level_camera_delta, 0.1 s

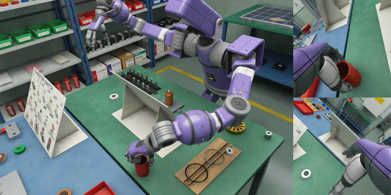R -294 457 1204, 0 100 0, -58 0 -81, 96, tips 15 -12 123, 21 106 124, 4 106 125, -13 107 122. L -73 726 584, 0 100 0, 94 0 -34, 58, tips 15 -9 125, 24 -82 125, 6 -83 125, -10 -40 66. Base. Camera 794, -4 58 81, 100 7 0

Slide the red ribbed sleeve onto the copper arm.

L500500500500500500491t500495500i500506500m501506500r500501500 B500500500
